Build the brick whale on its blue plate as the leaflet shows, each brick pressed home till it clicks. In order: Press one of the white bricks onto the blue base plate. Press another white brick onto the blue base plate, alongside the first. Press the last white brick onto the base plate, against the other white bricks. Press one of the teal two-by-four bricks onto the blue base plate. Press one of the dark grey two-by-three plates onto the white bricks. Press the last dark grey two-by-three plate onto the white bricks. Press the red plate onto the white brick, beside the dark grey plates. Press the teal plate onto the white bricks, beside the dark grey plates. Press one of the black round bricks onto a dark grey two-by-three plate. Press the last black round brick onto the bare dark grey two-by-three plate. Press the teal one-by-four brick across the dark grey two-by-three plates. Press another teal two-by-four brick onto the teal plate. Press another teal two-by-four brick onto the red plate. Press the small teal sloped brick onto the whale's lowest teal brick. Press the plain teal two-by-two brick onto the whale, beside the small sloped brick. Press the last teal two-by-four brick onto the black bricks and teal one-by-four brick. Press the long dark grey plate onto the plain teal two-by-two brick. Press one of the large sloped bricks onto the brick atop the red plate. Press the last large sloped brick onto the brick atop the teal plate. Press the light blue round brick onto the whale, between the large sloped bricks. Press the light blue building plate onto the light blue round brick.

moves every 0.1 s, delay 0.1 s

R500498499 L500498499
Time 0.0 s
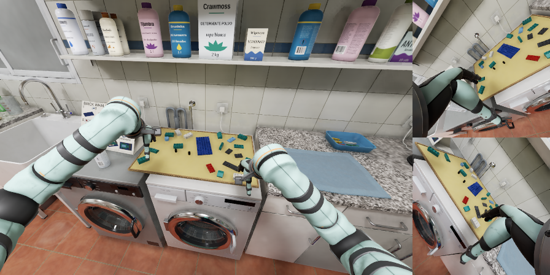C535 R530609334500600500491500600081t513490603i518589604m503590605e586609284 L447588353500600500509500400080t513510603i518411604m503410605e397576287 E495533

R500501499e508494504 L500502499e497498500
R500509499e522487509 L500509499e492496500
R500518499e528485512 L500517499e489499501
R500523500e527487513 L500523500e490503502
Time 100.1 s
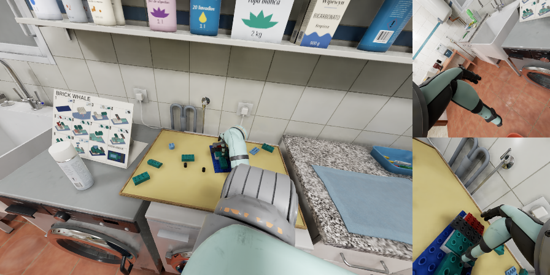C538 R526632396499599514490486599081t513490603i520588605m505588605e542627304 L366587243500600500591500459080t513510603i518411604m503410605e394558160 E434536

R490492485498491500500t500513500i500488500m500488500
R486495479497488500500t500511500i500488500m500488500
R484497477497486499500t500508500i500493500m500492500e502502492
R484498477497486499500t500508500i500496500m500497500e502502492
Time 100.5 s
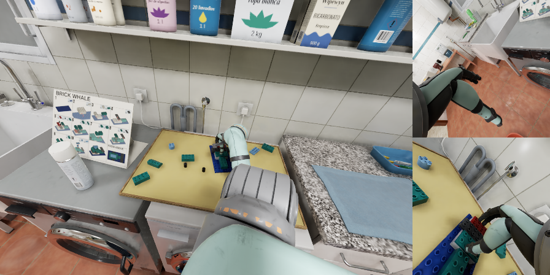C538 R522629390498599511478489597053t513506604i520572605m505571605e543627303 L366587243500600500591500459080t513510603i518411604m503410605e394558160 E434536

R484500476497486500500t500501500m500499500e503501491
R484501476497486499500t500504500i500496500m500497500
R484500477497486499500t500509499i500495500m500495499
R484501477497486499500t499500500i500499500m500499500
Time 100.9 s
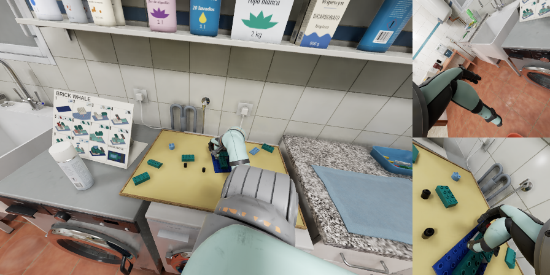C538 R515630380498600506458493591043t513511605i520567605m505566605e544628299 L366587243500600500591500459080t513510603i518411604m503410605e394558160 E434536

R485503477497486499500t500503500i500498500m500498500
R486505479497487499500t500498500i501500500m500501501e502502493
R487507481498488499500i500499500e499503493
R489508485498491500500e499502492
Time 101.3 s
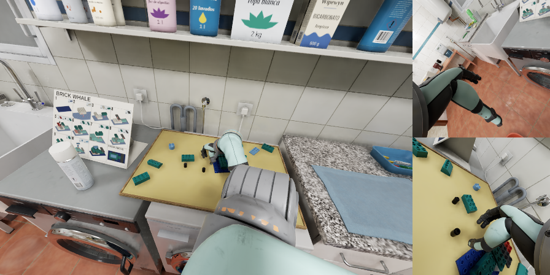C538 R508632370499600502440498580036t513515604i520564605m505564605e546628296 L366587243500600500591500459080t513510603i518411604m503410605e394558160 E434536

R493508490498494500500e498502493
R497506494499497500500
R499502497500499500500
hold
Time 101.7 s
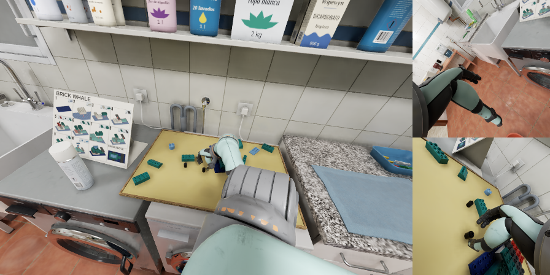C538 R504635366500600500433500574037t513514604i520564605m505564605e546629293 L366587243500600500591500459080t513510603i518411604m503410605e394558160 E434536

hold
R502507499t500501500i500498500m500498500e507498497
R502515499t500505500i500495500m500495500e512497494
R502513499500500500500m500495500e511497495
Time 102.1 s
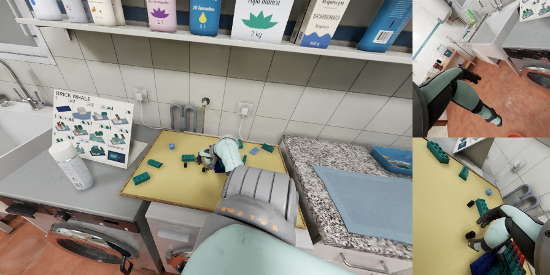C538 R504637366500600500432500574037t513514604i520563605m505564605e547629292 L366587243500600500591500459080t513510603i518411604m503410605e394558160 E434536

R501508499i500495500m500495500e507497498
Rt500504500i500495500m500495500
R501500500i500495500m500495500
Rt500504500i500495500m500495500
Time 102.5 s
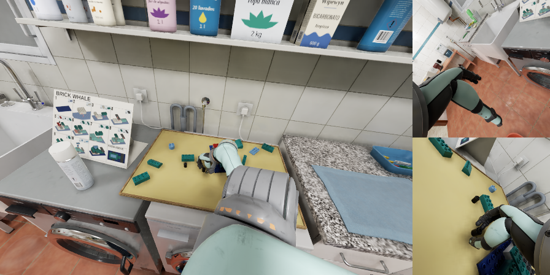C538 R504641366500600500432500574026t513519604i520557605m505558605e550628291 L366587243500600500591500459080t513510603i518411604m503410605e394558160 E434536

Rt500504500i500495500m500495500
Rt500504500i500495500m500494500
Rt500504500i500495500m500494500
Rt500504500i500495500m500494500
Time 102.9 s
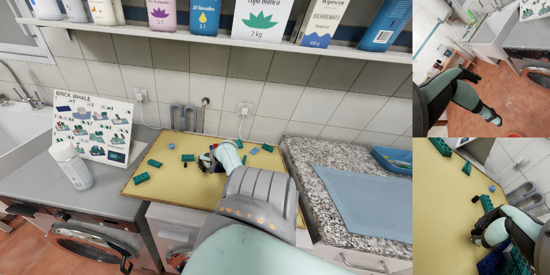C538 R505642366500600500432500574015t513524604i520551605m505552606e550628291 L366587243500600500591500459080t513510603i518411604m503410605e394558160 E434536

R501496499t500504500i500494500m500494500
R501486500t500502499i500498499m500498499e511493510
R503476504500501500500t500508498i499497499m500497498
R509471516500505500500t501513496i499496498m500496497
